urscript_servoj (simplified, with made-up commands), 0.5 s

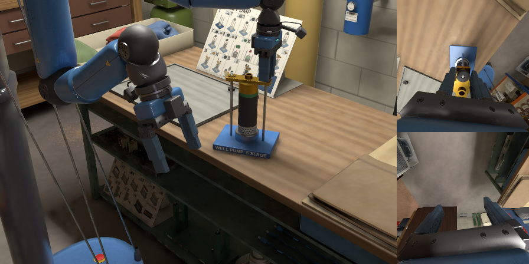R joints 54 -7 133 2 -105 -5, 293 -495 288, 24 -27 -93, 75 66 0, 94. L joints -27 51 39 0 -90 166, 637 -63 244, 0 0 -100, -65 -76 0, 35. Torso joints 840. Base. Camera 155 -1302 794, 19 85 -49, 97 -23 -2
right: servoj([0.9419, -0.1259, 2.3231, 0.0364, -1.8265, -0.0813])
right: rq_move(0)
left: servoj([-0.4638, 0.8877, 0.6845, -0.0009, -1.5714, 2.8996])
left: rq_move(159)
set_torso([0.840])
set_base([0.000, 0.000, 0.0000])

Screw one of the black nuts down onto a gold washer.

left: servoj([-0.4641, 0.8878, 0.6862, -0.0009, -1.5737, 2.8994])
left: rq_move(203)
set_base([0.000, 0.000, 0.0002])
